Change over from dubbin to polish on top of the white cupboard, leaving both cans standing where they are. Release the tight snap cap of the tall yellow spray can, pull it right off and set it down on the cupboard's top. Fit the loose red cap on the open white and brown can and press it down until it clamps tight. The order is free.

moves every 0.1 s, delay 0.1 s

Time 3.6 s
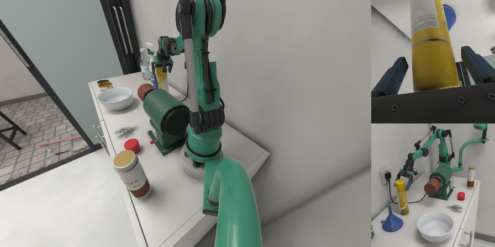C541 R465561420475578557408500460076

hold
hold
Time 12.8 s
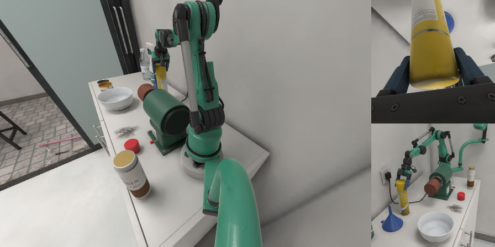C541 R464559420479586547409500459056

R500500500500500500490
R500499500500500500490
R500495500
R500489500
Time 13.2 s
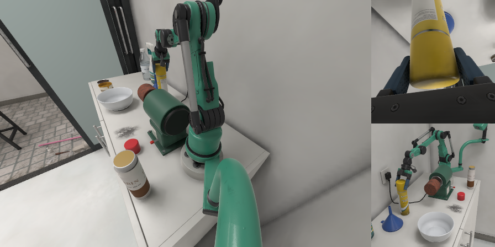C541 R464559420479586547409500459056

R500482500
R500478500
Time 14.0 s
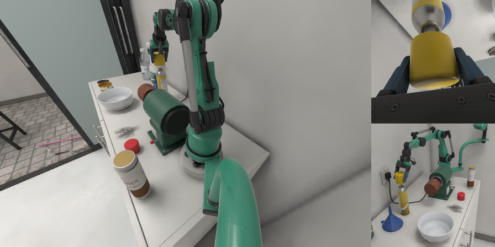C541 R464547420479586547409500459056

R491500495499501500500
R480499488498503499500
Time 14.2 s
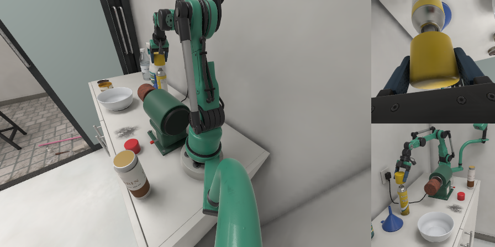C541 R464547420479586547409500459056

R468499479497504499500
R460499472497505499500
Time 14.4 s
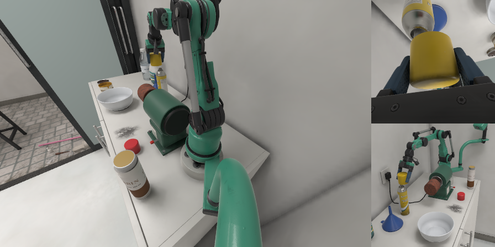C541 R459547417481587546408500461056

R456499467497506499500
R457499464498506499500
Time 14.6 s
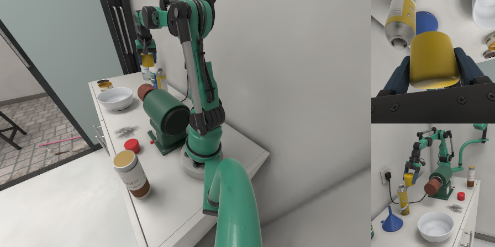C541 R452546412482588545407500464056

R458499461499507500500
R461499460500507500500
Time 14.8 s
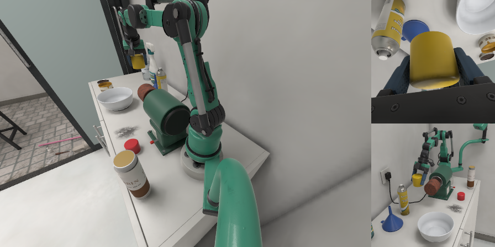C541 R441546402486588545405500469056

R463501457501508500500
R466506457501507500500
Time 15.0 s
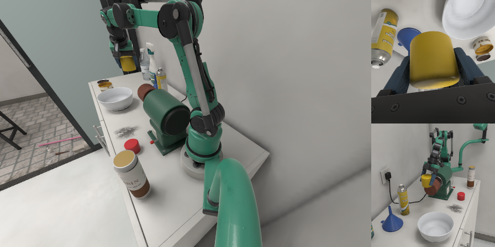C541 R435546396488588545404500473056

R470518459502507500500
R477531464502506501500
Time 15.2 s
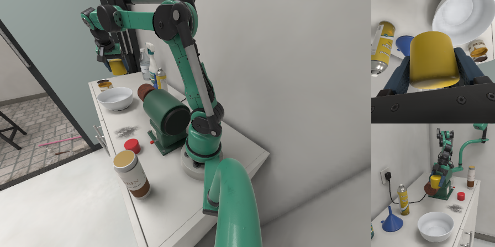C541 R426548384491588547402501480056

R484544473502505501500
R490551483
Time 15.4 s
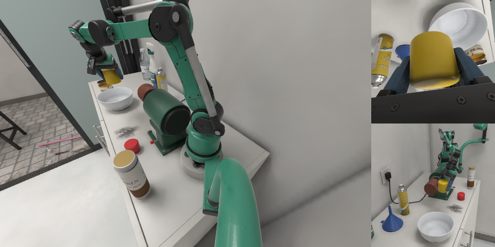C541 R422555377492587549401500484056

R494556489500502500500
R496556491500501500500
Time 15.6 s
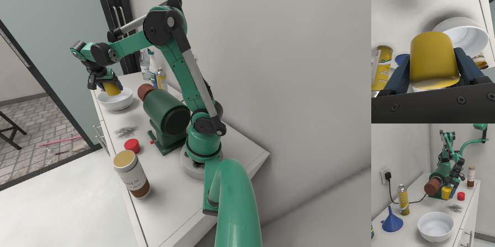C541 R420567374493586550401501486056

R497555493500501500500
R497554494500501501500
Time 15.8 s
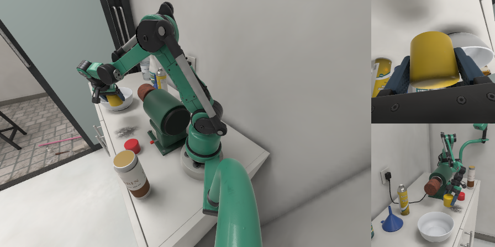C541 R419579372494586551401500487056

R498548496
R499538498500500500500
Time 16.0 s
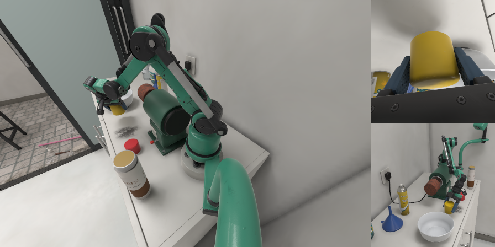C541 R419590371493586551401500488056

R500527500
R500516500
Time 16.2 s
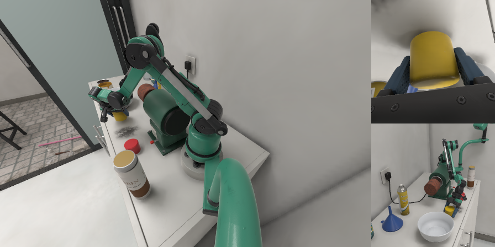C541 R418596371493586551401500488056

R500507500
R500502500
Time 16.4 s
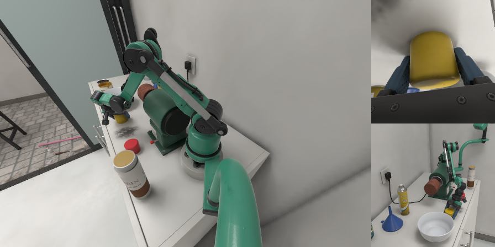C541 R418600371494586551401500488056

hold
hold
R500501500500500500520
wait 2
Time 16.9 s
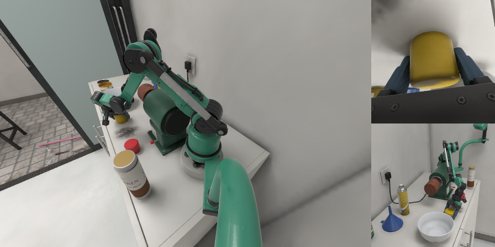C541 R418600371493586551401500488056

hold
hold
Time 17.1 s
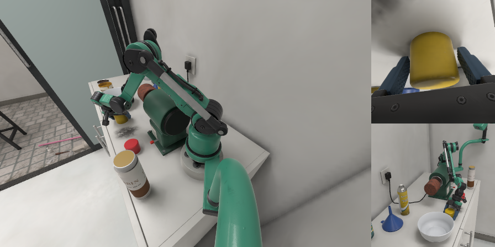C541 R418600371493586551401500487066

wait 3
R500490499
R501479497
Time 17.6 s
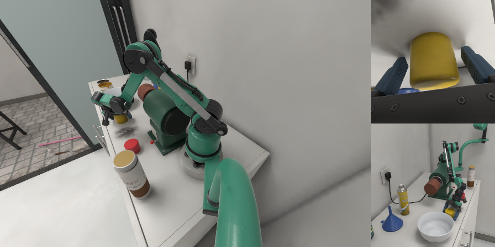C541 R418600371493586551401500488076

R501467494
R501460491499498498500
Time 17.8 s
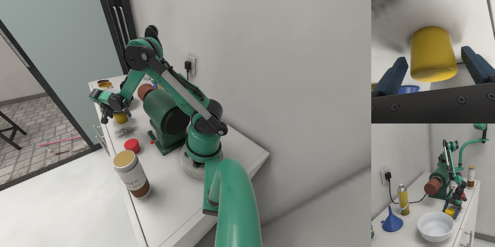C541 R418598371493586551401500488076

R504465481496491493500
R508475471492483487500
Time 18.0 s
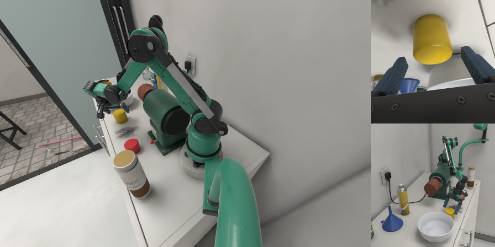C541 R419588369494586551401501487076

R510487466490478484500
R512495464489475483500
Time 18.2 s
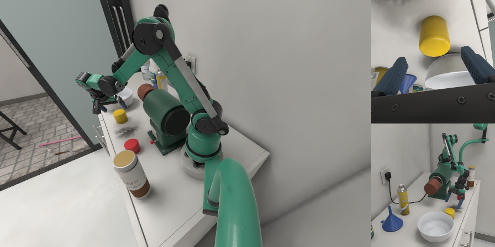C541 R420583365495588547402506479076

R513499466489475484500
R514500467488475485500
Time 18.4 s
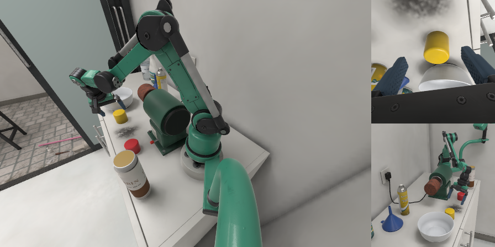C541 R422581357499592540409515462076

R515501468487474485500
R516501468487473485500
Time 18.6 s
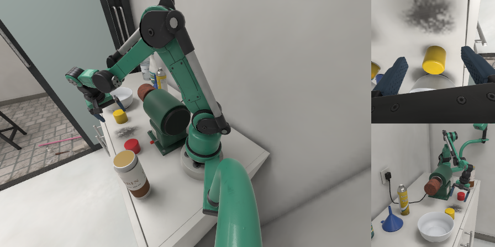C541 R426581349504595531422522441076

R518501470487473486500
R518500472487474487500
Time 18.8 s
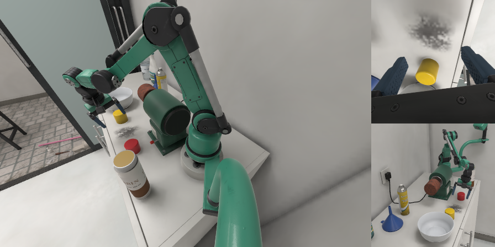C541 R429581342509597523438524425076

R518500473487474488500
R519500474486473488500
